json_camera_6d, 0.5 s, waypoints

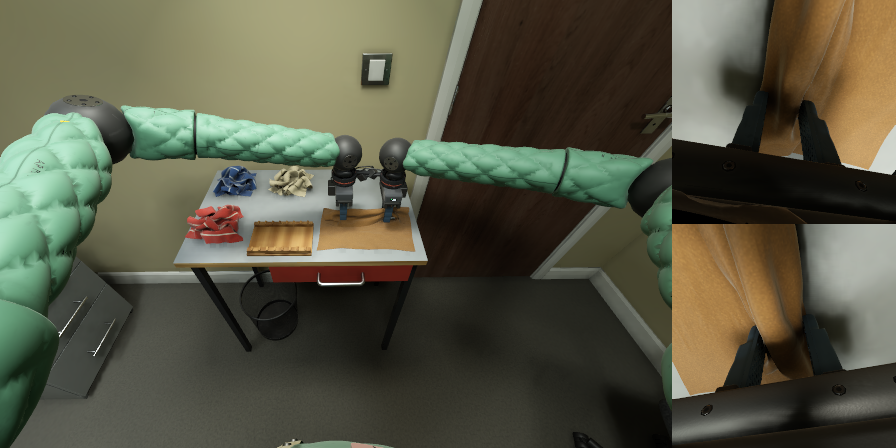R 156 -33 859, 0 69 73, 0 -73 69, 36. L 22 -38 855, 0 69 73, 0 73 -69, 31. Base. Head 0 46. Camera 1418, 0 -69 -72
{"right": {"position": [0.156, -0.033, 0.859], "rotation": [-1.000, 0.002, 0.001, 0.000, -0.727, 0.686], "gripper": 0.036}, "left": {"position": [0.022, -0.038, 0.855], "rotation": [1.000, 0.002, 0.002, 0.000, 0.726, -0.688], "gripper": 0.031}, "base": [0.000, 0.000, 0.000], "head": [0.000, 0.800]}

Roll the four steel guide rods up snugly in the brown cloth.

{"right": {"position": [0.156, -0.056, 0.833], "rotation": [-1.000, 0.002, 0.001, -0.001, -0.721, 0.693], "gripper": 0.036}, "left": {"position": [0.021, -0.057, 0.833], "rotation": [1.000, 0.001, 0.001, 0.000, 0.726, -0.688], "gripper": 0.036}, "base": [0.000, 0.000, 0.000], "head": [0.000, 0.800]}
